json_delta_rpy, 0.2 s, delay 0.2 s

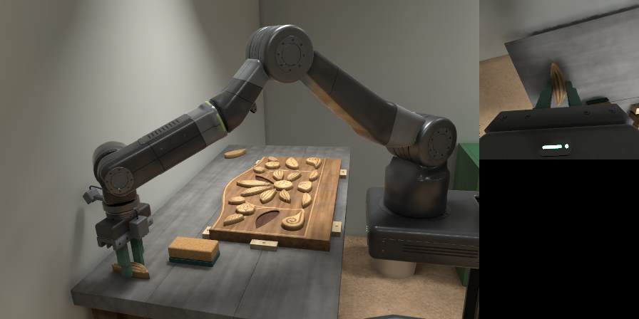R 640 382 818, 0 0 -100, -14 -99 0, 27. Base. Camera 213 954 1259, 29 -90 -32, -96 -28 -7

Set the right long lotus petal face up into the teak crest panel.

{"arm": {"position": {"x": -0.3, "y": -1.0, "z": 16.3}, "rotation": {"roll": 0.0, "pitch": 0.0, "yaw": 0.3}, "grip": 0.17}}
